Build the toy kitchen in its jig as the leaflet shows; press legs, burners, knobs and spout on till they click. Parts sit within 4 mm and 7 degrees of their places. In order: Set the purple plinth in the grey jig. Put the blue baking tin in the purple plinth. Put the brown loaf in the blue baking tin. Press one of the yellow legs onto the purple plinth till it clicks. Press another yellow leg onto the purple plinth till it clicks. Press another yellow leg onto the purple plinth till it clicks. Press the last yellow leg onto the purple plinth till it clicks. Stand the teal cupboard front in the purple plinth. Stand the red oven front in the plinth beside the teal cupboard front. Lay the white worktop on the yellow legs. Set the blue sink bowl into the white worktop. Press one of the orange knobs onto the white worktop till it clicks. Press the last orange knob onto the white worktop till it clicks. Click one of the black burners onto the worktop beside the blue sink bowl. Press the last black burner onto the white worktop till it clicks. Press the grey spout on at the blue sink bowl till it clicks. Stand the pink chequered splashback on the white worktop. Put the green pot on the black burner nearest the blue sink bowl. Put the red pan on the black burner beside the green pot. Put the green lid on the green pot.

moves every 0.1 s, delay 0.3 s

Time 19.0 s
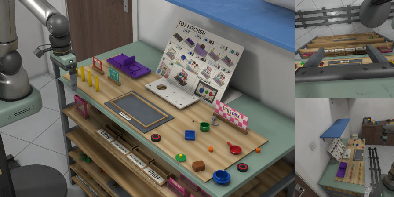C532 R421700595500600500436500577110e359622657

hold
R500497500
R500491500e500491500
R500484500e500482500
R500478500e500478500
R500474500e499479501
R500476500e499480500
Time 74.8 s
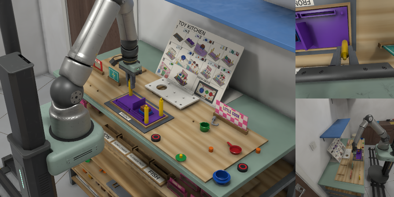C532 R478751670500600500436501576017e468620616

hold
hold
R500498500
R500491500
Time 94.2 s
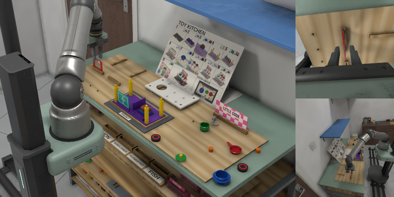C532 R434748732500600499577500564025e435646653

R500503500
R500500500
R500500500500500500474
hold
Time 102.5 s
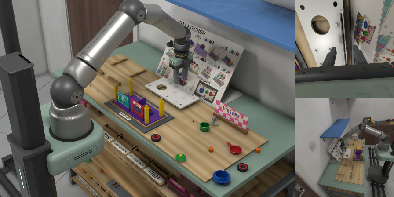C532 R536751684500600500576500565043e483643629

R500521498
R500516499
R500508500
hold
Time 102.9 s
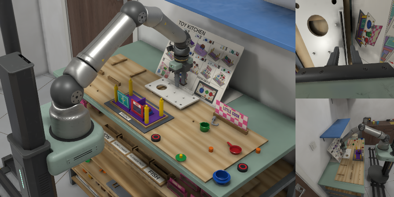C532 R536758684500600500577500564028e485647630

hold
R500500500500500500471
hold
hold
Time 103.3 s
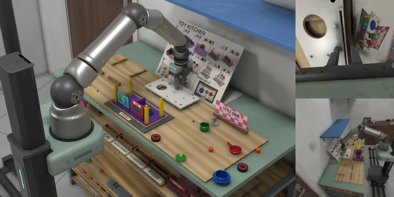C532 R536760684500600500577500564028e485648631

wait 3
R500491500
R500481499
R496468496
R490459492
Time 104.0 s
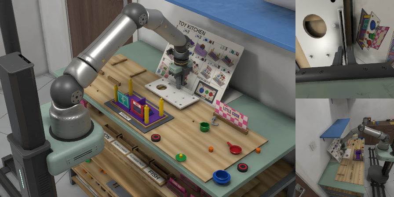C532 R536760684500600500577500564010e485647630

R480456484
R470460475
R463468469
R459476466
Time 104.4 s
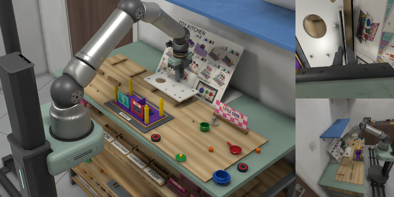C532 R533745681500600501577499564010e478634625

R457485464
R456492464
R460498467e479478476
R466502472
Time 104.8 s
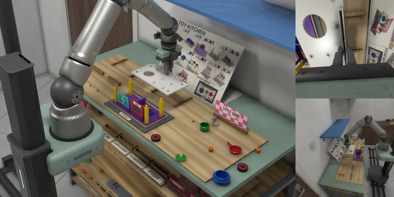C532 R516732667501600501577499564010e465616612

R477508480499500501500
R487512490
R496508497
R499502499
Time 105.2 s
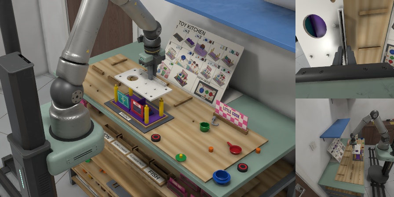C532 R500731653500600501577499564010e457609604

hold
R500500500
R500501500
R500504499500499500500
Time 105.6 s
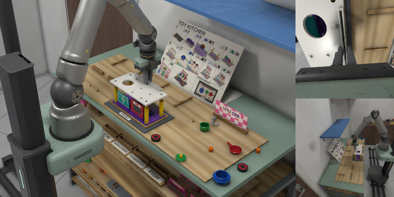C532 R498734652500600500577500564010e458609605

R501507499
R501509500
R500510500
R500509500
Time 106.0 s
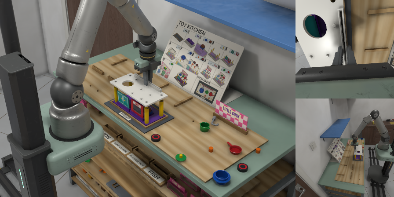C532 R498736651500600500576500564010e458610606

R500507500
R500505500
hold
hold
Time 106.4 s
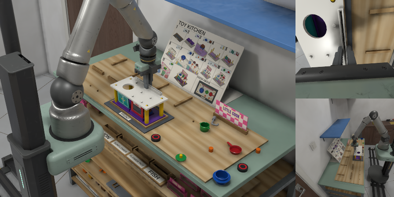C532 R498740651500600500577500564010e460611608

R500500500
hold
hold
hold
R500500500500500500514
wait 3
R500497500
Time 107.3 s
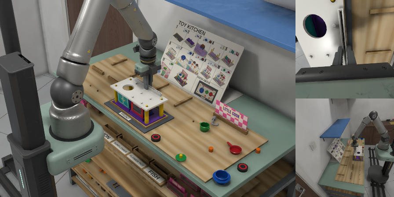C532 R498740651500600500576500564024e460612608

R500489500
R502481496500498500540
R507475486500494499540
R514478474500490500538
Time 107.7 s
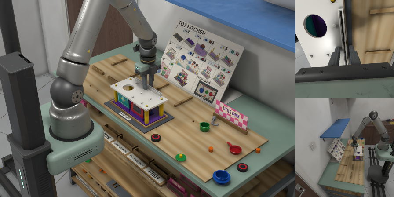C532 R498738651500600500576500564024e459611607

R520490463500486500500
R525501456499483500500
R527505452499482500500
R528507450500481500500
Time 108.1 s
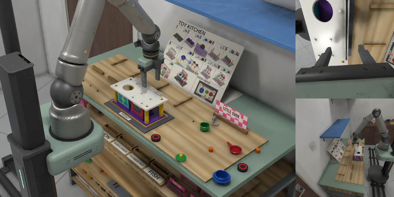C532 R504730641500600500566499575069e458606597

R528509450500481500500
R527510451499481500500
R527511451499481500500
R528512451500481500500
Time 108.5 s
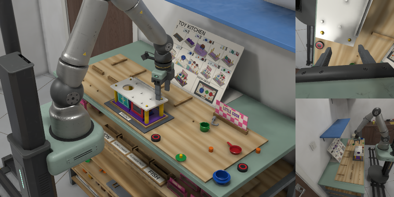C532 R516733619500600500542500591069e464607589

R528512451500481500500
R527511451500481499500
R527511451500481499500e522511472
R528512451499481500500e522513471
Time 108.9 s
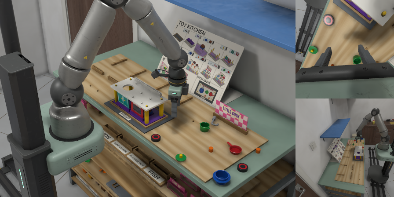C532 R527738600500600500517500598069e471609583

R528512451499481500500e521515471
R527512452500481499500
R527512451500482499500
R528512450499482500500
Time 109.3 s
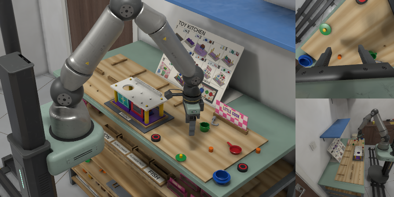C532 R541743575500600500484500599069e483615567

R528512452499481500500
R526511453500481500500
R524510455500483499500
R521509461500486499500
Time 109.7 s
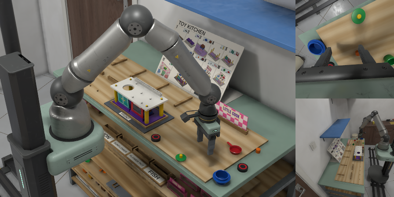C532 R554749553500600500456500590069e492624553

R515507473500489500500
R510504484500494500500
R505502493499498499500
hold
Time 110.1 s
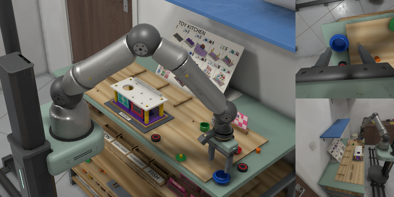C532 R563753537500600501437499578069e496633542

hold
R500499500500500500500
hold
hold
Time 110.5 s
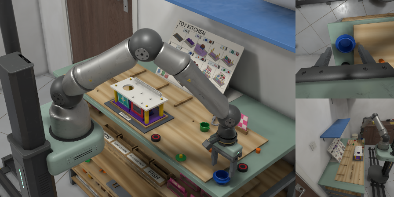C532 R564753535501600500436501577069e497634541

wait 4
R501508501
R501516502
R501520502
R500518501
R500510501
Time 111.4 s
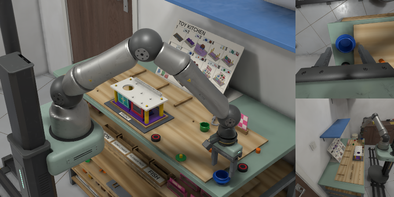C532 R564756535501600500436500577069e498636541

hold
R500500500
R500500500500500501460
R500500500500500501460
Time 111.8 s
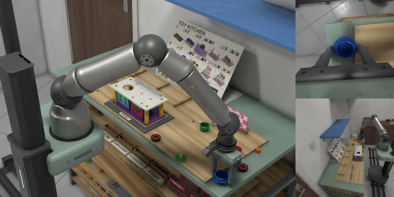C532 R564762536500600500436500577069e500639541

R500500500500500500460
R500500500500500500490
R500500500500500500490
R500500500500500500490
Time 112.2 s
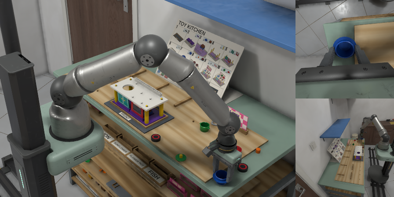C532 R564762536500600500436500577049e501639541

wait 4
R498491502
R495481506
R486475518
R477474532
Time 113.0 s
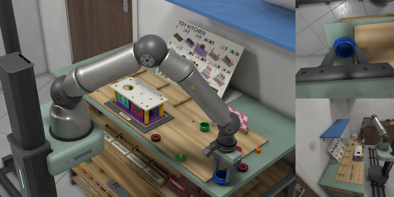C532 R564760536500600500436500577048e500638541

R470476542
R465481547e477470522
R463483548
R463482548
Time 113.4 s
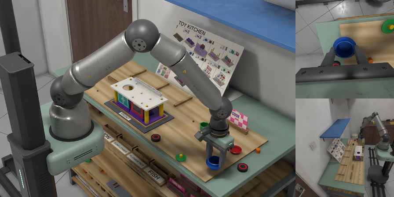C532 R555749549500600500436500577048e492625549

R464482549
R464483549
R464483549
R464482549
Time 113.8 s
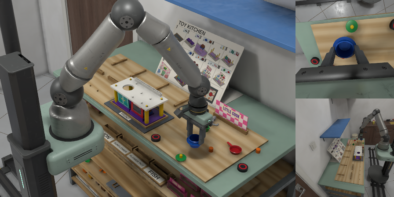C532 R538741570500600500436501577048e480613560

R463483549
R463483549
R464483549
R464485549
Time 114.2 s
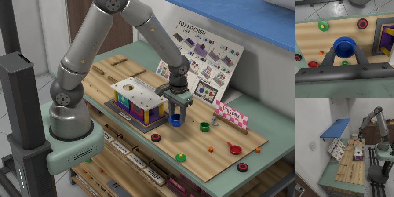C532 R522733592500600500436501577048e467606571

R463492550
R463498551
R462500551
R462500551501499500500
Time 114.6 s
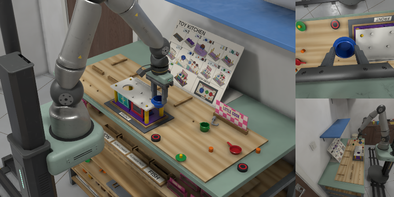C532 R505727614500600499436501577048e456602578

R462500551e500503516
R464500550
R468501544
R473502536
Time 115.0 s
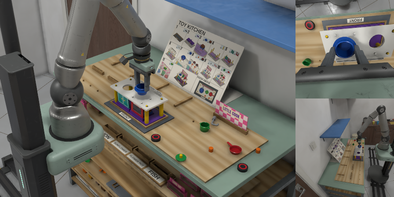C532 R488727637501600500435501576048e454602585

R484509521
R494515508
R499512502
hold
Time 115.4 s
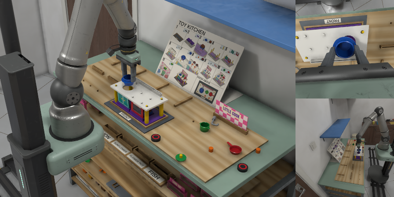C532 R476729652500600500435500576048e456604594

hold
hold
R502504501500501500500
R503508502499501501500
R502511502
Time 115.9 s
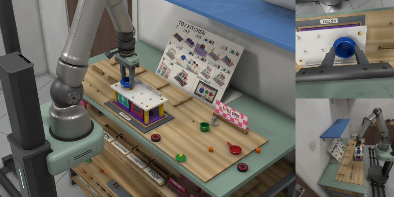C532 R476732653500600500435500576048e457606596

R501512500
R500511500
R500510500
R500507500
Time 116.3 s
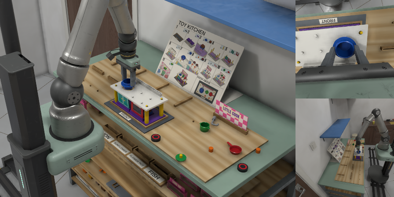C532 R477735653499600499436500577048e460607598

hold
hold
hold
R500500500500500500514
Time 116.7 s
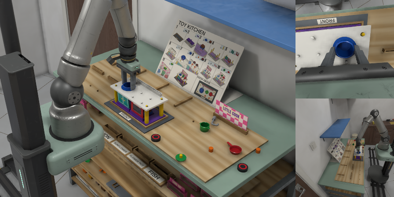C532 R477740653499600499436500577048e462609601

hold
hold
hold
R500495500
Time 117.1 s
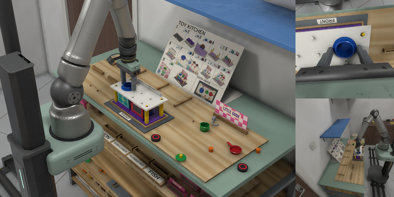C532 R477740653499600499436500577062e462609601

R500486500
R505482495500500500481
R513484488
R524489478
R534495467
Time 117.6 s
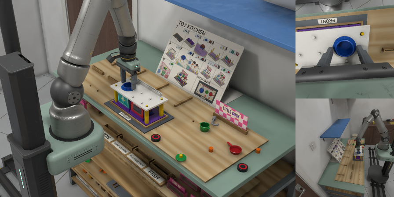C532 R477736653499600499436500577058e460607597

R541499460500500499500
R544501458
R545502457e515502479
R545503457
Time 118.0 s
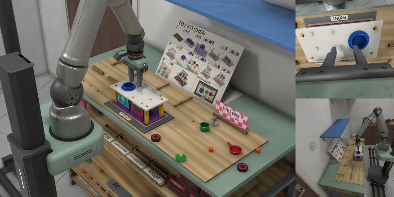C532 R487732644499600499436500577043e460605591

R544504457
R543506458
R544510459
R544515459
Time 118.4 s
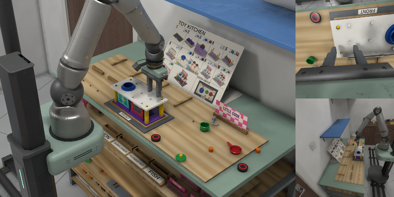C532 R509733622500600500436500577043e468606580

R542519460
R541521460
R541522460
R541523461
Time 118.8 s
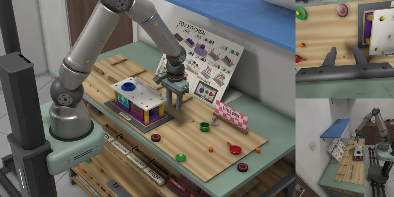C532 R526737606500600500436500577043e476610574

R540523462e528526477
R537521465
R530516471501500499500
R521511480
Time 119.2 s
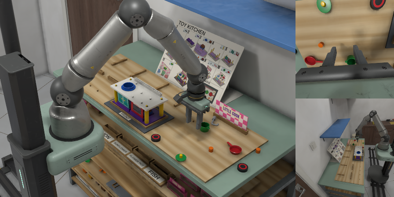C532 R547748586499600500436500577043e493623564

R512506489
R505503497
R501501500
hold
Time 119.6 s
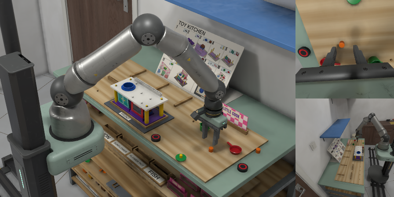C532 R559755575500600501436499577043e499631558

hold
R500509500499500500496
R499518500
R500521501
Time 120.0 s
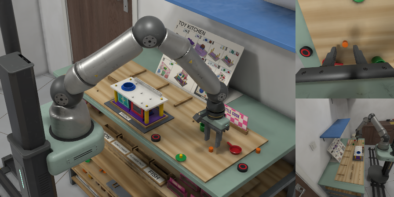C532 R560755575500600500436500577043e499631558

R500519501
R500511500
hold
hold
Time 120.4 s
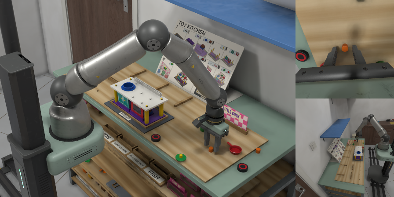C532 R560763575500600500436500577039e503636559

R500500500500500500460
hold
hold
hold
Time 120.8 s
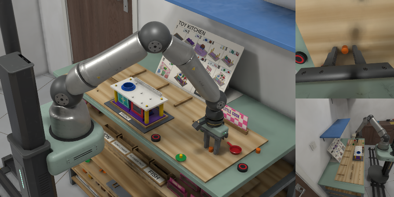C532 R560764575500600500436500577022e504636559

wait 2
R498492502
R495483504
R484477512
R473475521
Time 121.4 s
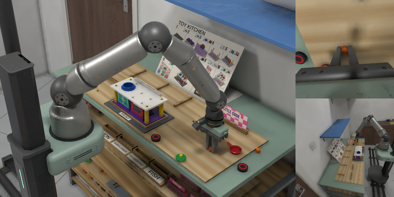C532 R559764575500600500436500577017e504636559

R464475528
R458478532
R456479533
R456479533
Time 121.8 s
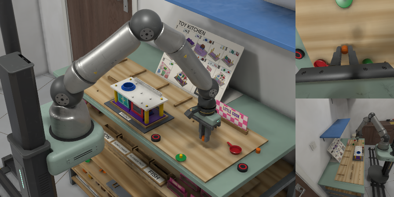C532 R548752583501600500436501577017e493624564

R456479533
R456479533
R456479534
R456481534
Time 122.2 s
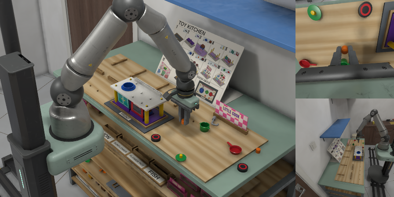C532 R529743598501600499436501577017e479612572

R455484534e470487508
R455487534
R455491535
R455496535
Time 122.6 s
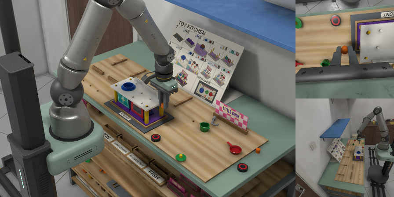C532 R508734613501600499436501577017e464605578

R459500531
R465503527
R477508518
R488512510
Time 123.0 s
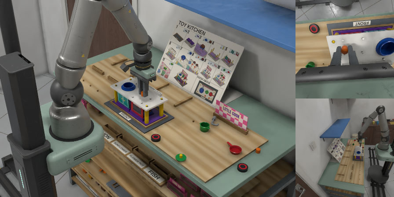C532 R489732628501600499436501577017e455602583

R496509504
R499503501501500500500
hold
hold
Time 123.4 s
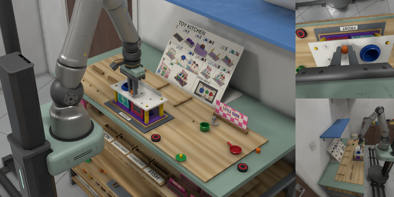C532 R482736633500600499436501577017e456603587

R500504499
R500509499
R500511500
R500510500
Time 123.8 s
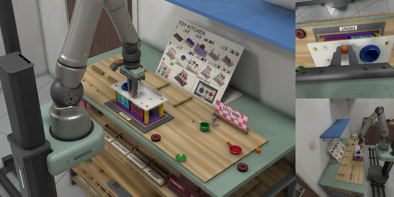C532 R482736633500600500436500577017e457604587

hold
hold
R500502500
hold
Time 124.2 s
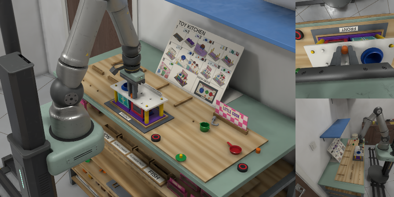C532 R482740633500600500436500577017e459605589

hold
R500501500
R500500500500500500510
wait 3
R501498500
R501490500
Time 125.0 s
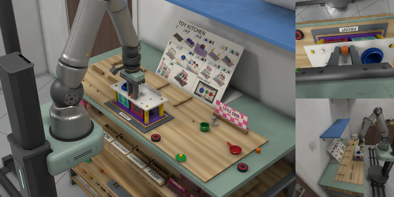C532 R482740633500600500436500577027e459605589

R502482499500501500517
R509480495500503500500
R520483491500507500500
R534491484500512500500
R546499479500516500500
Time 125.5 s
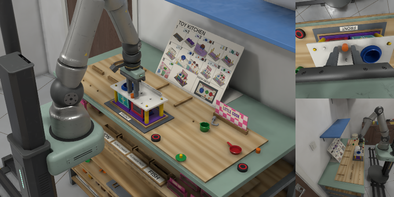C532 R483734632500600500437500577044e455603585

R552504476500519500500
R554505475499520500500
R554506475500519500500
R554508475500519500500e532513493
